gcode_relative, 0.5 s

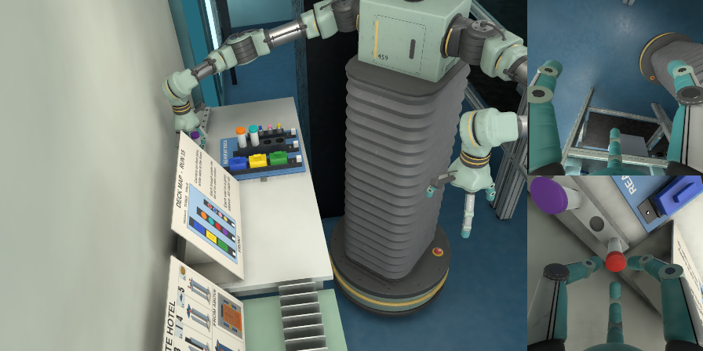R 581 -495 148, 3 3 -100, 42 91 5, 40, tips 0 -28 146, 24 14 146, -24 14 147. L 455 382 272, 0 0 -100, 0 -100 0, 142, tips 0 82 147, 71 -41 147, -71 -41 147. Base. Camera 1297 593 1136, -51 -53 -67, -65 75 -11

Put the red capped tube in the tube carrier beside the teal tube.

T1 G91 G1 X0.8 Y0.7 Z-26.1 A0.3 B-0.4 C0.0 S39.5
